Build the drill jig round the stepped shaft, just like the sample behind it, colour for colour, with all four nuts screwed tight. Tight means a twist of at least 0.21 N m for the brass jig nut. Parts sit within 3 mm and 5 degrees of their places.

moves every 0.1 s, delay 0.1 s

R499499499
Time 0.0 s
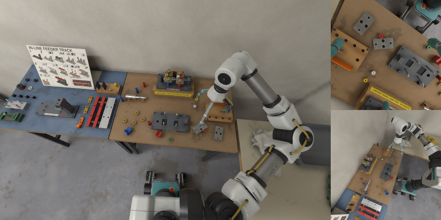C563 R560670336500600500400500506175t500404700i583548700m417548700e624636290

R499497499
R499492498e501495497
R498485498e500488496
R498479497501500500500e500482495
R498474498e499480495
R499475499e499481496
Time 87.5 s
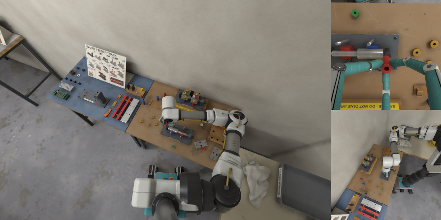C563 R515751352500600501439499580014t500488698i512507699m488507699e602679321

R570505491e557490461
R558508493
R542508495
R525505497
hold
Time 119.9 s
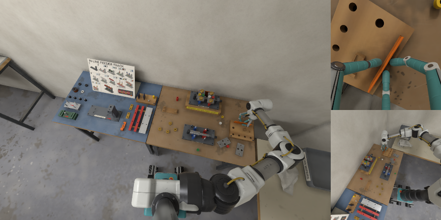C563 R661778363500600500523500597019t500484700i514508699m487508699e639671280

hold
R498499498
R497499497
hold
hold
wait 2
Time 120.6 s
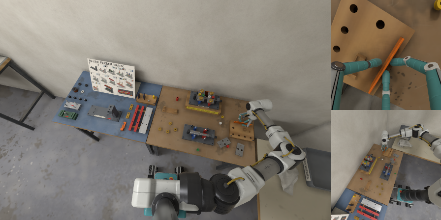C563 R661779363500600500523500597019t500484700i514508699m487508699e639671279

Rt500505500i497498500m503498500
hold
Rt500505500i496498500m503498500
Rt500505500i496498500m503498500
Rt500505500i496498500m504498500
Rt500502500i496497500m504497500
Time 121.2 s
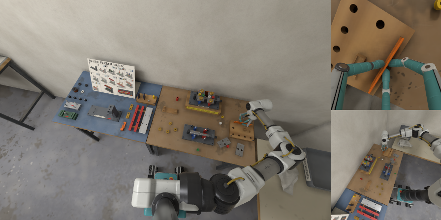C563 R661779363500600500523500597008t500491700i509506700m491506700e639671279

Rt500500499i496497500m504497500
Ri500499500m504496500
Rm505496499
Rt500502500i497498499m502498499
Rt500507498i490494496m508494496
Rt500512496i484490493m514490493
Rt500514494i483488492m517489491
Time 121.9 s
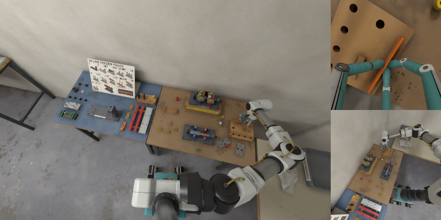C563 R661779363500600500523500597002t500491700i505505699m494505700e639671279

Ri484489492
Rm517489492
Rt500513495
R499494498
R499488498
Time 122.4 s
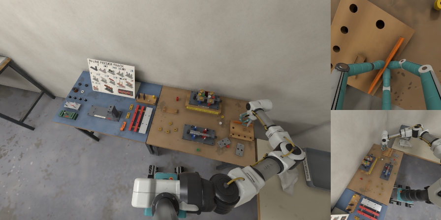C563 R661779363500600500523500597000t500492699i504504699m495504699e639671279

R497476498
R492463498
R481457497
R465460496
R449471494
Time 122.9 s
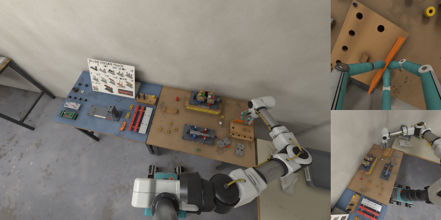C563 R656765362501600500523499597000t500492699i504504699m495504699e642666274

R436484493e503494494
R429493492e501498499
R425497492e500498501
R425498492
R424499491
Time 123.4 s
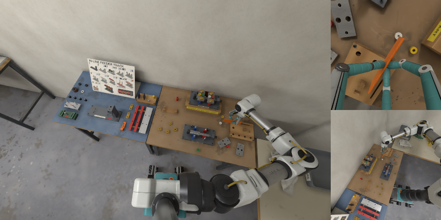C563 R627761360501600500523499597000t500492699i504504699m495504699e643664272

R425499491
R424499492
R424499492
R424499492
R428501492e487510525
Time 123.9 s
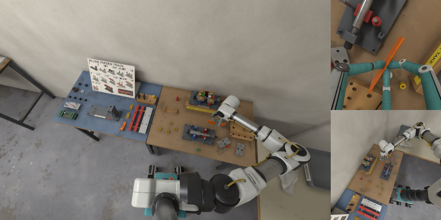C563 R595761357501600500523500597000t500492699i504504699m495504699e640668280

R434504492500500501500e486510525
R447508493
R464512495
R480511497
R491507498
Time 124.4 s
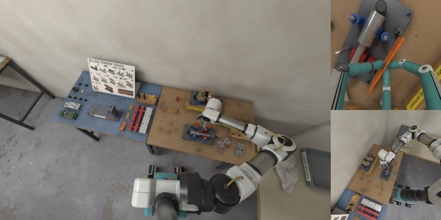C563 R574765355500600500523500597000t500492699i504504699m496504699e635672289

hold
hold
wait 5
R499499500
hold
R499499499
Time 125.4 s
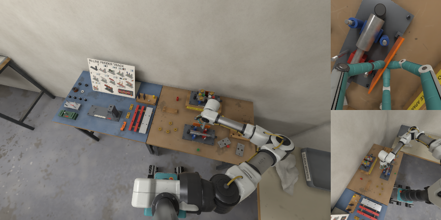C563 R574766355500600500523500597000t500492699i504504699m496504699e635673289

hold
hold
R500499499498499503500
R501500500497499506500
R501500501497499506500
R500500500
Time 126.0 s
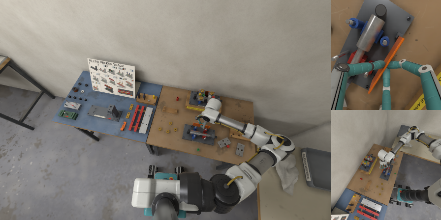C563 R574766355495600497522504597000t500492699i504504699m495504699e635673288

R499500500
R499501499
hold
hold
R499500499
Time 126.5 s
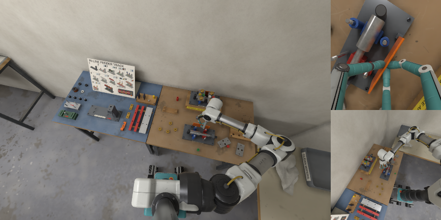C563 R574767355494600497522504597000t500492699i504504699m495504699e635673288

R500501499
R500502499
R501502498
hold
R500501499
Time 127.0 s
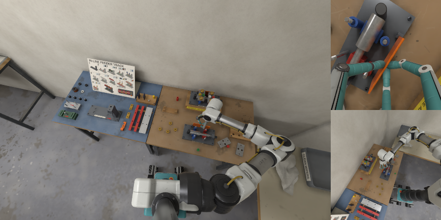C563 R574768355494600497522504597000t500492699i504504699m496504699e635673288

R499501499
R499501499
R499501498
R499501499
R498501499499500499500
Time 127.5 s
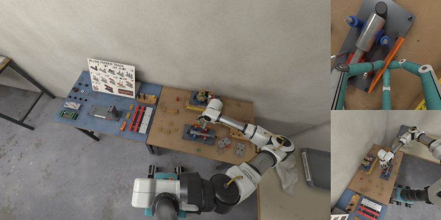C563 R575769355494600497522504597000t500492699i504504699m496504699e635673288

R497501500499500497500
R496501500499500496500
R496501500499500496500
R496500499500500497500
hold
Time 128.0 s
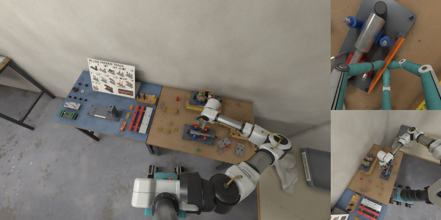C563 R574770355498600495522505597000t500492699i504504699m496504699e633675291

R499499499
hold
hold
R499503499
R499507499
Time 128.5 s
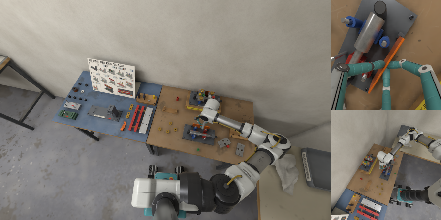C563 R574771355499600496522504597000t500492699i504504699m496504699e633675291

R499510499
R499510499
R499507499
hold
hold
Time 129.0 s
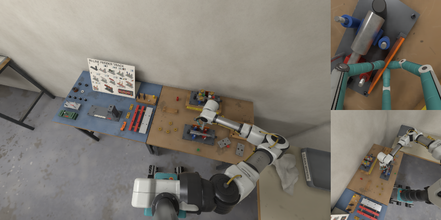C563 R574775355499600496522504597000t500492699i504504699m496504699e632676291

hold
R499499499t500507498i492494497m508494497
Rt500499500i500500501m500500501
Ri501500500m499500500
Rt500499499i501501499m499501499
Rt500499500i502501499m498501499
Rt500498500i502501500m498501500
Rt500494500i507503500m493503500
Rt500495500i506502500m494502500
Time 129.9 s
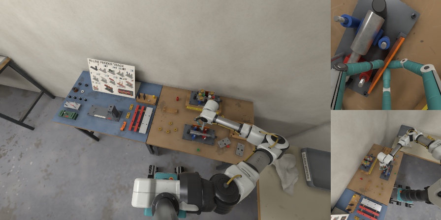C563 R574775355499600496522504597008t500489699i507506699m493506699e632677291

hold
Ri502500501
hold
hold
R499491499
R499482499
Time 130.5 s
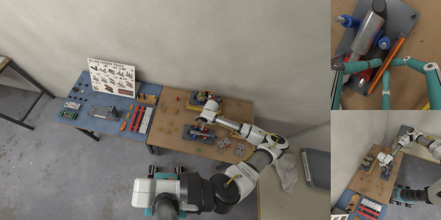C563 R574774355499600496522505597018t500484699i513508700m487508699e633676291

R499467499e505485498
R499458499e506481498
R499459499
R499468499
R499481499
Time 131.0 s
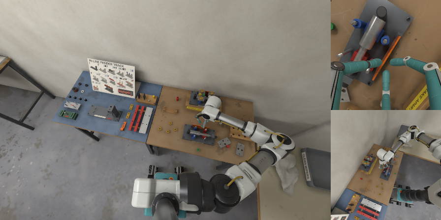C563 R574760355499600496522504597018t500484699i513508700m487508699e635670290

hold
hold
hold
hold
B501500505
B506500519
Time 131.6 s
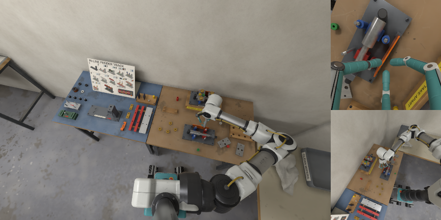C563 R574758355499600496522504597018t500484699i513508700m487508699e635669291

R498499500 B511499537
B515498549
B515498551
B513498543
B508499526
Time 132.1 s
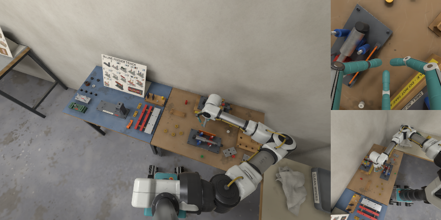C563 R574758355499600496522505597018t500484699i513508700m487508699e634669292

hold
hold
hold
hold
hold
